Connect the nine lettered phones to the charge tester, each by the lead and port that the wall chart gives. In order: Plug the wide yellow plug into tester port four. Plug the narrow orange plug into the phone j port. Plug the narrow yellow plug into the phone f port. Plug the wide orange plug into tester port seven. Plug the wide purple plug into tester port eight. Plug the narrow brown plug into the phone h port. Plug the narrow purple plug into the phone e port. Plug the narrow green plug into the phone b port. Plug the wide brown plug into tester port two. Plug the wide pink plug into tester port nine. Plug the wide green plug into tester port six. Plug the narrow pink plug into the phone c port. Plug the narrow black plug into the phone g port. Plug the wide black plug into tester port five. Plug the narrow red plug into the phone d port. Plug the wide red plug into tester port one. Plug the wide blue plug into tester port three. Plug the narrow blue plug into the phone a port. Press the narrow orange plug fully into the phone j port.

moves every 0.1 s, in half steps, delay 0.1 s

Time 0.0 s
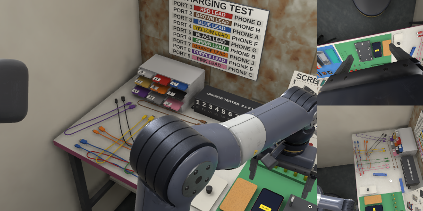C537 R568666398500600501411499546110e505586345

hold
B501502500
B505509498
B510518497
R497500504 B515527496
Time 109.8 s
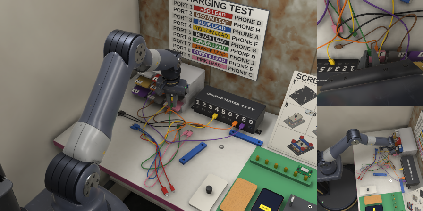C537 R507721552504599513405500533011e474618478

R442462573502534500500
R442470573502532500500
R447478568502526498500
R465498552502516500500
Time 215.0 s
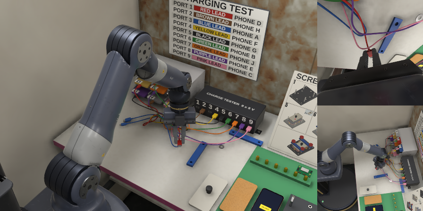C537 R515723499503596473599500511015e478607464

R506452535498436500500
R511468542500436500500
R512478546500436500500
R514484546500436500500
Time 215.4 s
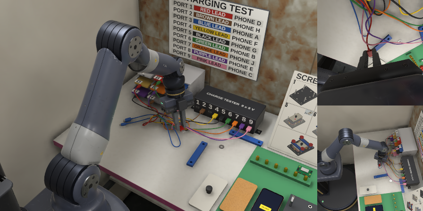C537 R517715508516596477582500557015e474605464

R514490548500436500500
R516494548500436500500
R514496548500436500500
R514498546500436500500
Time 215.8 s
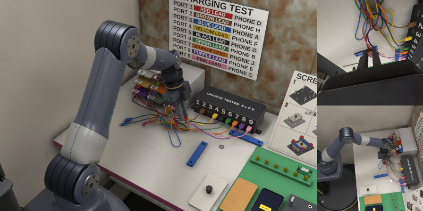C537 R521714519525596487546500589015e473606467

R514502546500434500500
R514504548500434500500
R514506548500436500500
R516508546500436500500
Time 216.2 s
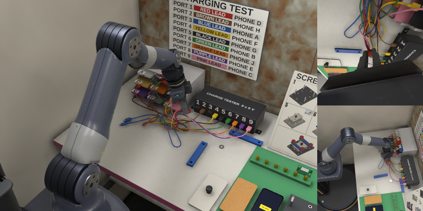C537 R524715530528596500497500600015e474609469

R516514545502436502500
R516520545502436502500
R515528542500436500500
R515534540500434500500
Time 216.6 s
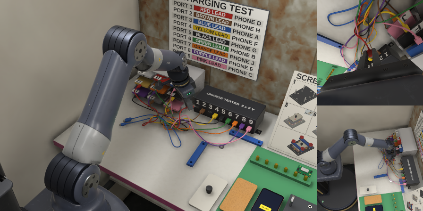C537 R527720540524596514450500587015e478614472

R519542539502434500500
R521548537502438500500
R516546530500458500500
R513538524500478500500
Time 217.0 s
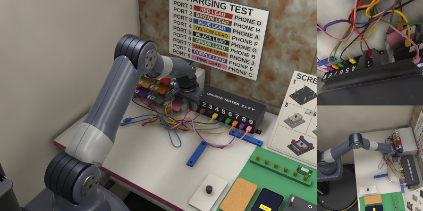C537 R532730548516596522419500559015e484624477

R506522513502490498500
hold
hold
hold
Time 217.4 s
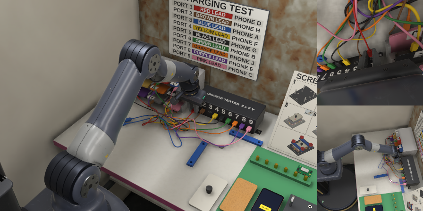C537 R532733550516596524417500555015e485626478

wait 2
R500498498
R504498501498500502500
R506500503
R507500505
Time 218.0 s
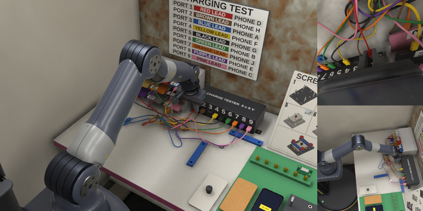C537 R533733551515596523417500555015e486627479

R505498507
R507500507
R507500509500500500500
R509500511
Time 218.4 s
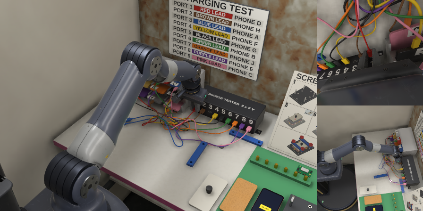C537 R534733552514597522416500555015e487629480

R512500514
R512500516
R512500514
hold
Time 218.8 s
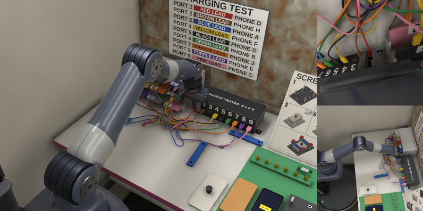C537 R535733553513597521416500555015e487631480

R507500507
R503500504
R502500500
R500500498
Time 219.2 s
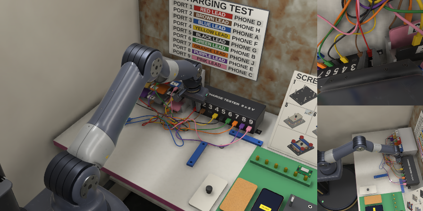C537 R535733553514596522416500555015e487630480

hold
R500500498
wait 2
R500500498500502500510
R500500498500502500504
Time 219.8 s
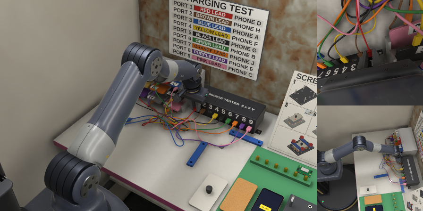C537 R535733553515596523417500555015e487630480

R500492498
R499472496
R491450495500490500500
R478432495500470500500
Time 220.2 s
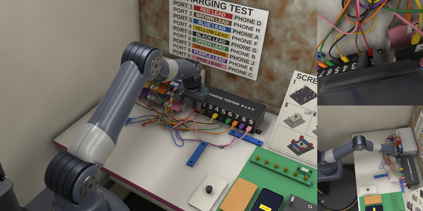C537 R534729552515596523416500555019e486626478

R468424496500452500504
R462430495500444500500
R452444496500442500500
R442462494500440502500
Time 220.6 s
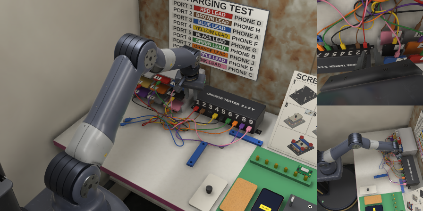C537 R527714552506596527402500521023e481617473

R436478494498440502500
R437488492500440500500
R435494491500440500500
R437500492500440502500
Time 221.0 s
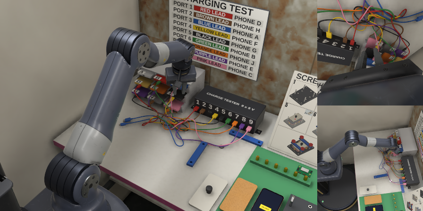C537 R513710551494596526403501476023e477613471

R437504492500440502500
R439508490500440502500
R439508490500440500500
R439508490500440500500
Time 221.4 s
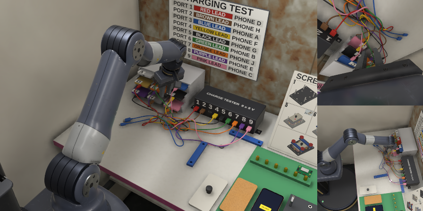C537 R499711549482596520424500435023e474612473

R437508490500440502500
R435512487500440502500
R435512487500440500500
R433512487500440500500
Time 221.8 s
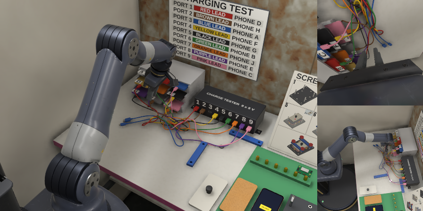C537 R485714547475596510461500408023e469613475

R431516487500442500500
R427524488500444500500
R435530489500452502500
R457534492500472502500
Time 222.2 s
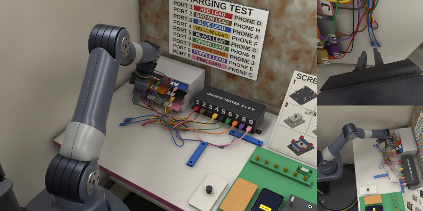C537 R469719545473596499504500400023e463615479

R481528493500490500500
hold
R500500498
hold
